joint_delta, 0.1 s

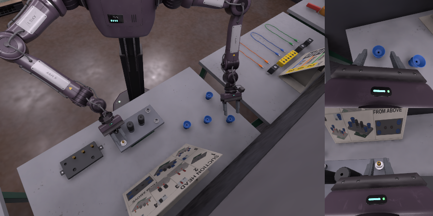R joints 77 39 -122 95 4 -25 -88, 579 -62 118, 66 43 -62, 54 -84 0, 26. L joints 62 84 -124 82 22 -3 -82, 458 577 73, 76 8 -65, 10 -99 0, 68. Torso joints 890. Base. Camera 843 54 923, -47 12 -88, 13 99 6

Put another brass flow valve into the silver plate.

R507511500516496497499500 B500500500
